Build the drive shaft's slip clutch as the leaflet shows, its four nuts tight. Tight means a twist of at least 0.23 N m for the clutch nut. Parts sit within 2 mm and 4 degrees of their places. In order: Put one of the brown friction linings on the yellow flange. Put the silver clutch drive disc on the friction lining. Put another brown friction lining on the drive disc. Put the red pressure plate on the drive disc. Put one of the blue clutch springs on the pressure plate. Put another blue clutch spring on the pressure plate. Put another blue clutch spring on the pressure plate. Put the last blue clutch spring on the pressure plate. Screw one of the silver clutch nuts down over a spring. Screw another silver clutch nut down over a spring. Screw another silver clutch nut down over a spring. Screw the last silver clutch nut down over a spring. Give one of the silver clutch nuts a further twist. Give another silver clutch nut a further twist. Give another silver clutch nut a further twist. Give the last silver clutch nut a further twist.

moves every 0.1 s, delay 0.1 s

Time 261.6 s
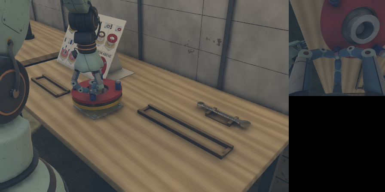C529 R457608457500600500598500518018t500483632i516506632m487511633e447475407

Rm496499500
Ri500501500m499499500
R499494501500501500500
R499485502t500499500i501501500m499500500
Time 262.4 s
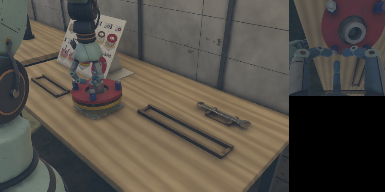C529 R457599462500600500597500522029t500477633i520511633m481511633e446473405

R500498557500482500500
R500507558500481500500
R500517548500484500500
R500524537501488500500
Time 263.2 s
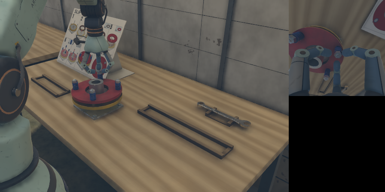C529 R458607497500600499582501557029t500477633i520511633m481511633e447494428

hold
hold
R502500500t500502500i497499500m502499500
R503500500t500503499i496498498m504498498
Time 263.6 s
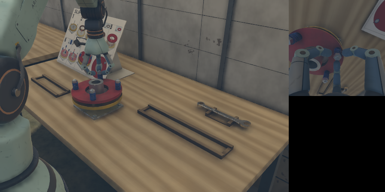C529 R458608497500600499582500558029t500477633i520511633m481511633e447494429

Rt500505500i496498500m504498500
Rt500504500i496498500m504498500
Rt500504500i497498501m504498501
Rt500504500i496498500m504497500
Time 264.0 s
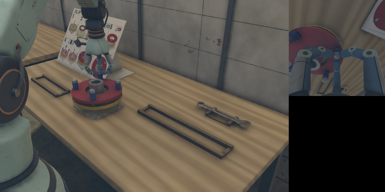C529 R459608497500600499582500558019t500482633i516509632m485509633e447494428

Rt500504500i496498500m504497500
Rt500499500i498499500m504497500
Rt500503497i494497496m506497496
Rt500510493i487492489m513493489
Rt500512492i485491487m515492487
Rt500510494i486492489m514492489
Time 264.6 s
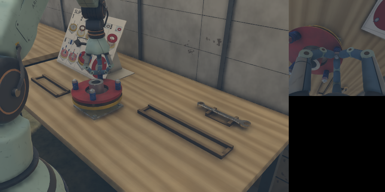C529 R459608497500600499582500558012t500486632i513507632m489506632e447494429

R500500500t500510493i485491488m515491488
Rt500512492i483490486m516490486
Rt500513491i481489484m518489484
Rt500514490i480488483m519489482
R500500500501507500500
R500500500501515500500
R500500500500518500500
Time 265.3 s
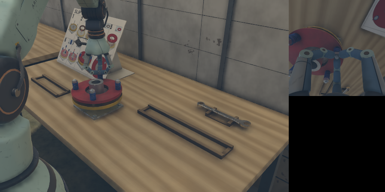C529 R459608497500600500586500551012t500486632i513507632m489507632e447494428

R500500500500518500500
R500501501500519500500
R500501501500519500500i478490481m517486482
R500501501499519500500
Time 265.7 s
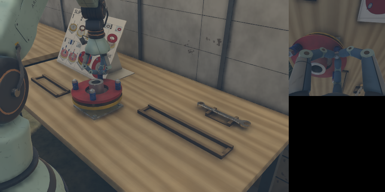C529 R459608497500600500596500526014t500485632i515505633m490509632e447494428

R500501501499518500500
R500501501500512500500i476493481m516484482
hold
hold
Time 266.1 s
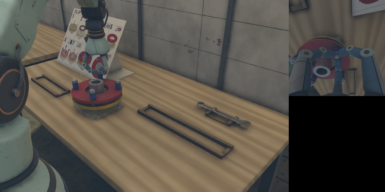C529 R459608497500600500600500507015t500485633i516504633m491511632e447494428

Rt500512491i482493486m514488487
Rt500504497i493498496m505495496
Rt500499500i501500500m499500500
Rt500497500i503502500m497502500
Rt500495500i505503500m495503500
Rm496502500
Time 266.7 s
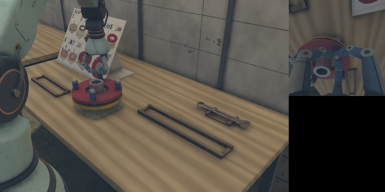C529 R459608497500600500600500506017t500483633i517503632m490511632e447494428

Ri502502500m496502500
Ri499503500m497499500
R500500500500497500500i498503500m497498500
R500500500500484500500i498503500
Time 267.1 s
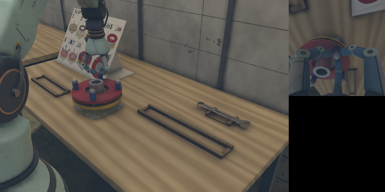C529 R459608497500600500600500506025t500479632i520507633m485513632e447494428

R499499500500471500500t500501500m498498500
R499499500500465500500i499501500
R500500500500465500500t500505500i495498500m504497500
R500500500500479500500m504497500
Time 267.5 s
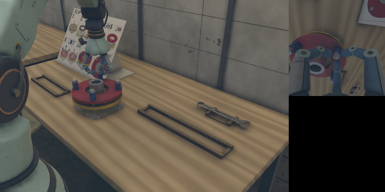C529 R459608497500600500591500542025t500480632i518510633m483510632e447494428

R500500500500493500500t500504500i495498500m504497500
Rt500504500i495498500m504497500
Rt500504500i495497500m504498500
Rt500501498i496498497m504498497
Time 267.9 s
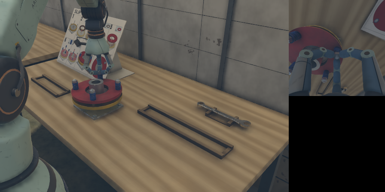C529 R459608497500600500581500558014t500485633i513508634m487507633e447494428

Rt500507494i488493490m511494491
Rt500513489i481489482m518490483
R500500500t500514490i480488482m519489483
hold
hold
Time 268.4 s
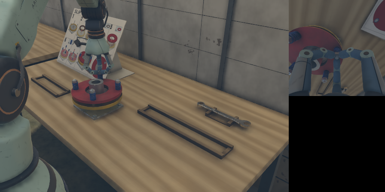C529 R459608497500600500581500558012t500486631i512507632m488507632e447494428

R500500500500505500500
R500500500500511500500
R500500500500514500500
R500500500500515500500
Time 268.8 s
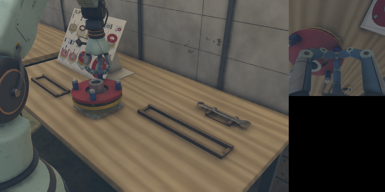C529 R459608497500600500587500549012t500486632i513506632m489507632e447494428

R500500501500515500500
R500500501500514500500i478490481m518487483
R500501501500510500500
hold
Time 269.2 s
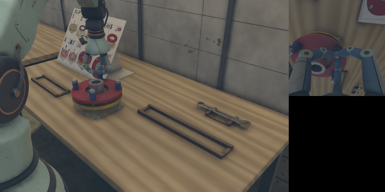C529 R459608497500600500595500531013t500485632i515505633m490509632e447494428

Ri475492480m516485483
hold
R500500501500500500500
hold
hold
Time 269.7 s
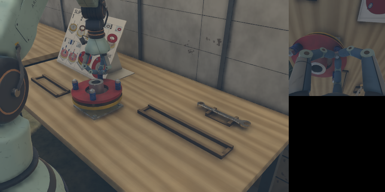C529 R459608497500600500595500530013t500485632i516505633m491509632e447493428

Ri475493480m515484482
R500500500500500500500
hold
hold
Ri474493479m515483482
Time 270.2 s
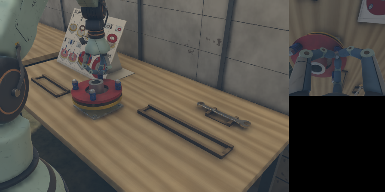C529 R459608497500600500595500532013t500485632i515505633m490509632e447493428

Ri475492480m515485483
Rt500507495i487496492m508492493
Rt500499500i499500500m500500501
Rt500497500i502501500m498501500
Rt500495500i504502500m496502500
Rt500493500i505505499m492503499
Rt500496500i503505499m493502500
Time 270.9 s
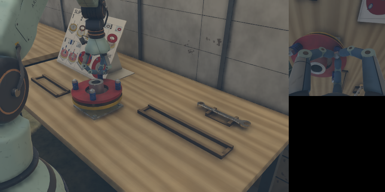C529 R459608497500600500595500531018t500483632i517506633m489510633e447493428

Ri500503500
Rm498500500
R500495501500501500500m499499500
R500488501500502500500t500499500i500501500m498500500
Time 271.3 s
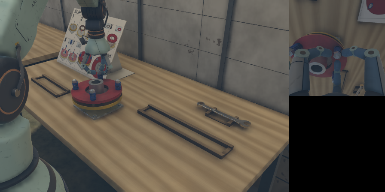C529 R459608497500600500595500531027t500478632i519510633m482511632e448493428

R506484495500500500500
R515484485500497500500
R526490474500495500500
R534498466499494500500i501500500
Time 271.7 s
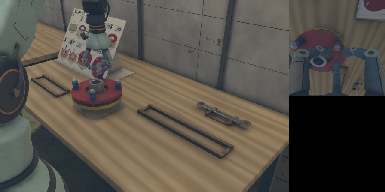C529 R462602494500600500595500531029t500478632i519511633m481511632e448489424

R535506465499494500500
R530511470500495500500
R520514480500496499500
R510516490
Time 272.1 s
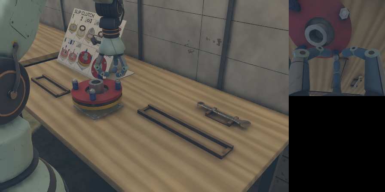C529 R475603479500600500592500539029t500477632i520511633m480511632e455484417

R503512497
hold
R500501500
hold
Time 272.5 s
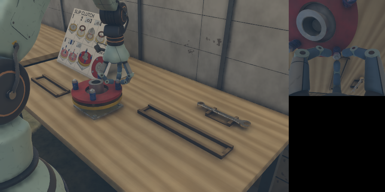C529 R478608476500600500591500541029t500477632i520511633m480511632e457486417

Rt500501500i498500500m501499500
Rt500502500i497499499m502499499
R499500500499500501500t500506497i492496495m507496496
Rt500504500i496497500m504498500
R500500500500499500500t500503501i497498501m503498501
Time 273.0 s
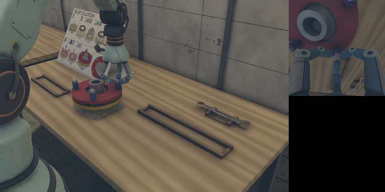C529 R478608476500600499591501541020t500481631i515509630m484509630e457486418

Rt500502502i498499502m502499502
Rt500503501i497498501m503498501
Rt500504500i496498500m504498500
Rt500505500i501500500m499500500
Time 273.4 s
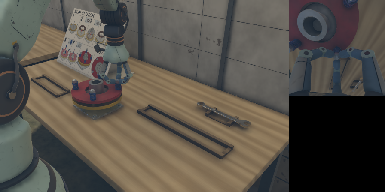C529 R478608476500600499591500541015t500484633i513508633m487508633e457486418

Rt500504497i494497496m506497496
Rt500509493i486492489m514492489
Rt500514488i479488481m520488482
Rm520488483
Rm520489483
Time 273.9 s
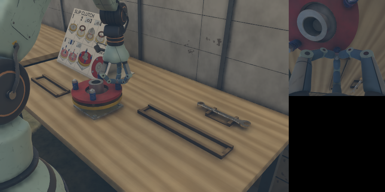C529 R478608476500600499591500541012t500486632i512507632m488507632e457486418

hold
R500500500500500500500
hold
R500500500500504500500
R500500500500511500500
R500500500500516500500
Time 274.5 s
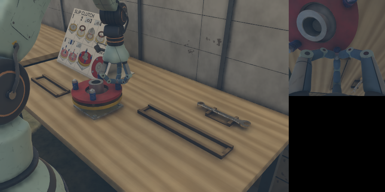C529 R478608476500600499592500539012t500487632i512507632m488507632e457486418

R500500500500518500500
R500500500500518500500
R500500501500518500500
R500500501500519500500i476491481m517486483
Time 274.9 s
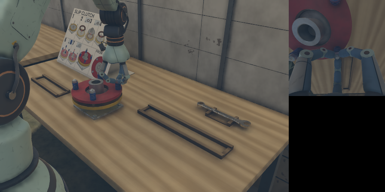C529 R478608476500600500599500515013t500486632i515505632m490509632e457486417

R500500501499519500500
R500500501500518500500t500515488i474493480
R500501501500518500500
R500501501500514500500i473495480m515482482
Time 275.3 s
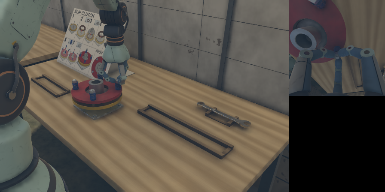C529 R478608476500600499599500489014t500485633i516504633m491511632e457486417

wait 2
Rt500514490
Rt500507495i488496492m509491492
Rt500499500i501500500m501500500
Rt500497500i502501500m498501500
Rt500495500i504503500m496502500
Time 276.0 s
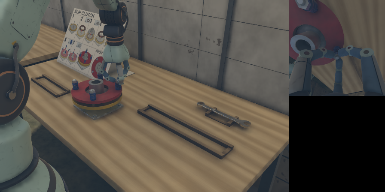C529 R478608476500600499597500477015t500485632i516502633m491512633e456486418

Rt500496500i504503500m495502500
hold
Ri501503500m496499500
Ri499504500m497497500
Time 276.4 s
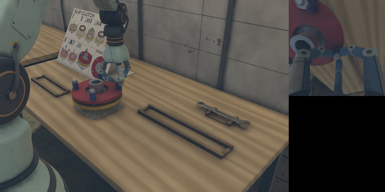C529 R478609476500600499597500477024t500480632i520505633m487514632e457486418

R500499500500490500500i498504500m497497500
R500499500500473500500m498498500
R500499500500462500500
R500500500500458500500t500501500i498500500m500498500
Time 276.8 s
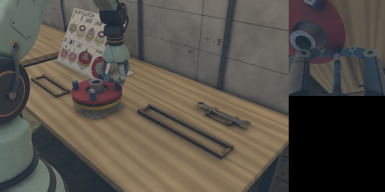C529 R478608476500600499600500495025t500480632i518509633m483511633e457486417

R500500500500469500500t500505500i495498500m504497500
R500500500500487500500
Rt500504500i495498500m504497500
Rt500504500i495497500m504497500
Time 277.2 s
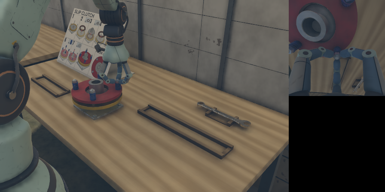C529 R478608476500600500592500538018t500484632i515508633m485509633e456486417

Rt500499500i500500499m504497500
Rt500502498i495497496m505497496
Rt500508493i487492489m513493489
Rt500511492i484491487m515492487
Rt500510494i485492489m514493489
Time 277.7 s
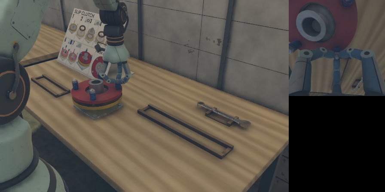C529 R478608476500600499593500538012t500486631i512507632m488506632e456486417

Ri484491488m515492488
R500500500t500512492i482490486m516491486
Rt500513491i481489484m518490484
Rt500514490i480488482m519489483
R500500500500503500500
R500500500500509500500
R500500500500513500500
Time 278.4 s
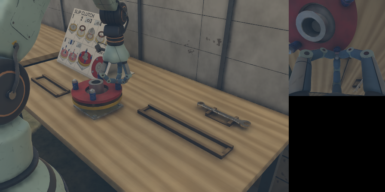C529 R478608476500600500593500536012t500486631i513507632m489507632e457486417

R500500500500515500500t500512491i481490484m517490485
R500500501500515500500t500514490i479489482m518488483
R500500501500515500500i478490482
R500500501500511500500
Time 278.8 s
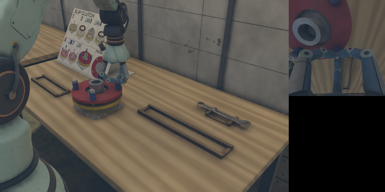C529 R478608476500600500599500516013t500486632i514506632m490508632e457486417

hold
R500501502500502500500
Ri475491481m516485483
R500500501500500500500
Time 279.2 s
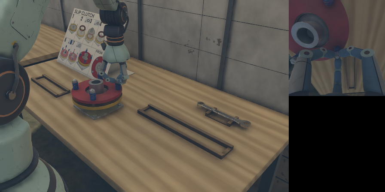C529 R478608476500600500600500507013t500485632i516505633m490509632e457486417

hold
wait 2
Ri475492480m515484482
R500500500500500500500
hold
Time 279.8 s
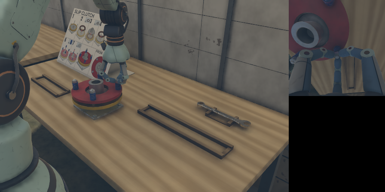C529 R478608476500600500600500508013t500485632i515505633m490509632e457485417

hold
Ri474493480
Rt500510493i483493488m511490489
Rt500502499i495499498m503497498
Rt500498500i501501500m499501500
Rt500496500i503502500m497502500
Rt500493500i506504500m493504500
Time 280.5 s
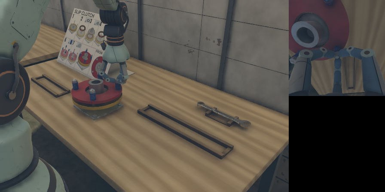C529 R478608476500600500600500508014t500485632i515505633m490509633e457485417

Ri505505500m492503500
Rt500497500i501503500m494501500
hold
R500498500m499499500
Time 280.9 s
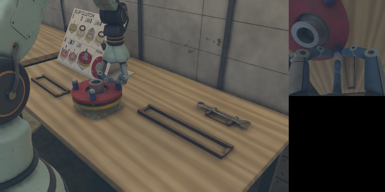C529 R478608476500600500600500508028t500478632i520510633m483512632e457485417

R499490501499501500500
R495482502499499500500t500499500i501501500m499500500
R483477501500491500500
R470477500500482500500
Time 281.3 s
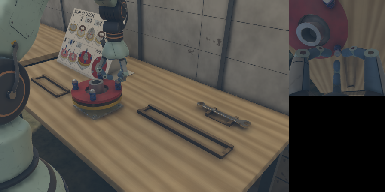C529 R477604476500600499600500508028t500478632i519510633m481511632e455484416

R455482500500474500500i500501500
R445490501500468500500
R442501501500465501500
R445511501500466501500
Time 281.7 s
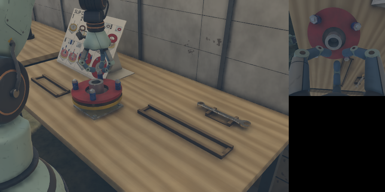C529 R459596477501600500590500543029t500477632i520511633m481511633e447478412

R456521500499473501500
R468525500500481501500
R482523500500489501500
R493516500
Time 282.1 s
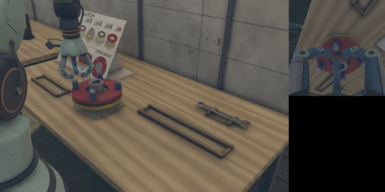C529 R439604478500600499565500576029t500477632i520512633m481511633e439480417

R498508500500499500500
hold
hold
R501500500
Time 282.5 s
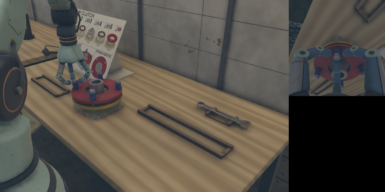C529 R437608478500600499561501579029t500477632i520512633m481511633e438482419

hold
hold
R501500500
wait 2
Rt500502500i498498500m502499500
R501499500501501500500t500503499i496497498m504498498
Rt500504500i496497500m504498500
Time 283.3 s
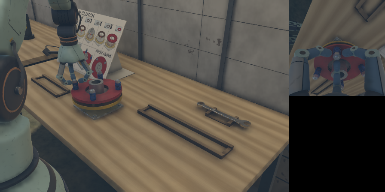C529 R438608478500600499562501579029t500478632i519511633m481511633e439482419

R500500500t500504500i496498500m504498500
Rt500503501i496498501m503498501
Rt500503500i496498500m504497500
Rt500504500i495498500m504497500
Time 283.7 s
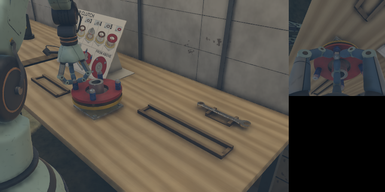C529 R438608478500600500562500578018t500483632i515508633m486509632e439482419

Rt500504500i499500499m504497500
Rt500502499i496498497m503498498
Rt500507494i488493490m511494490
Rt500510492i484490487m515491487
Ri485491488
